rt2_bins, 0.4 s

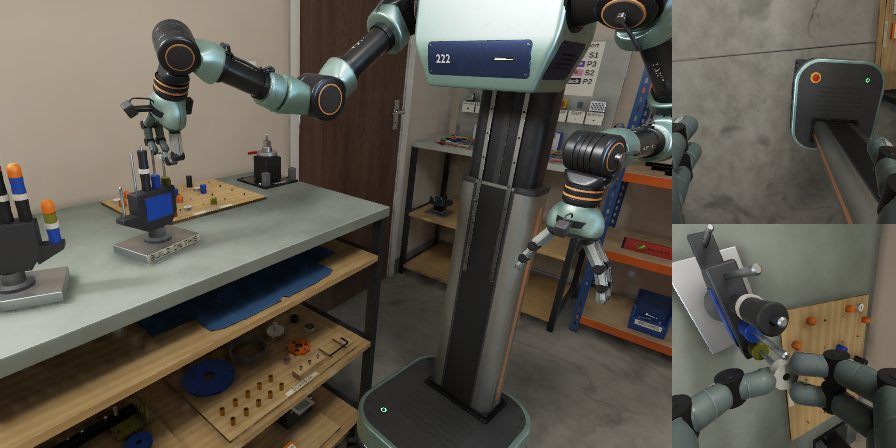R 634 -377 1041, 2 -48 -88, 10 -87 48, 9, tips 0 -14 130, 12 12 131, -12 11 130. L 151 262 876, 0 0 -100, 0 -100 0, 126, tips 0 75 145, 12 -74 147, -12 -74 147. Base. Camera 924 481 1226, -63 -69 -36, -75 66 4

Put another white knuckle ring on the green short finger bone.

0 128 128 126 128 128 128 255 128 128 128 128 128 128 128 128 128 128 128 128 128 128 128 0 128 128 128 128 128 128 128 128 128 128 128 128
